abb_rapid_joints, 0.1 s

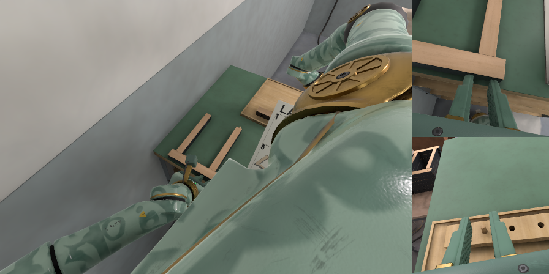R joints 47 85 -105 59 -125 100 119, 22 -731 83, -84 -14 -53, -16 99 0, 24. L joints 57 -11 -112 82 43 -43 -133, 244 -251 19, 7 -66 -75, -99 -11 0, 20. Torso joints 427. Base. Head -52 54. Camera 84 -58 604, 36 -45 -81, -78 -62 0
T_ROB_R: MoveAbsJ [46.5,84.6,-104.9,59.0,-125.2,100.4,119.1], vmax, fine, tool0;
T_ROB_R: g_MoveTo 24.0;
T_ROB_L: MoveAbsJ [57.2,-11.0,-112.0,82.3,42.7,-43.4,-132.9], vmax, fine, tool0;
T_ROB_L: g_MoveTo 20.1;
Set_torso [426.9];
Set_base [0.0,0.0,0.0];
Set_head [-51.5,54.4];

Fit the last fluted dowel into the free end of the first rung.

T_ROB_R: MoveAbsJ [43.3,80.2,-106.0,51.5,-121.2,99.8,117.3], vmax, fine, tool0;
T_ROB_L: MoveAbsJ [57.2,-11.0,-112.1,82.3,42.7,-43.3,-132.9], vmax, fine, tool0;
Set_base [0.1,0.0,0.0];
